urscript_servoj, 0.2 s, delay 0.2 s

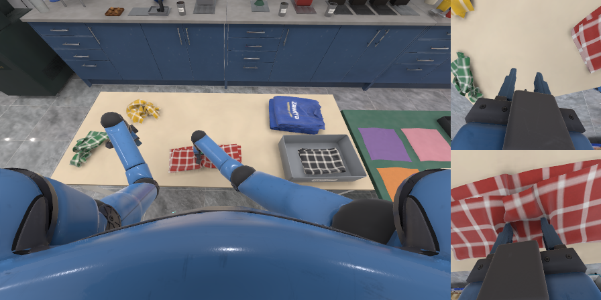R joints -40 33 47 -1 -79 36, 495 129 25, 2 0 -100, 8 -100 0, 60. L joints 31 21 90 -2 -98 -72, 525 492 162, 18 14 -97, -63 -74 -22, 40. Torso joints 760. Base. Head 0 62. Camera 95 0 867, 47 0 -88, 0 -100 0
servoj([-0.6993, 0.5797, 0.8135, -0.0143, -1.3779, 0.6245]) # right
rq_move(91) # right
servoj([0.5447, 0.3674, 1.5764, -0.0276, -1.7170, -1.2630]) # left
rq_move(147) # left
set_torso([0.760])
set_base([0.000, 0.000, 0.0000])
set_head([0.0018, 1.0827])

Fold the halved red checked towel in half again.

servoj([-0.6984, 0.5589, 0.8931, -0.0142, -1.4364, 0.6228]) # right
servoj([0.5446, 0.3666, 1.5781, -0.0276, -1.7177, -1.2630]) # left
set_base([0.000, 0.000, -0.0001])
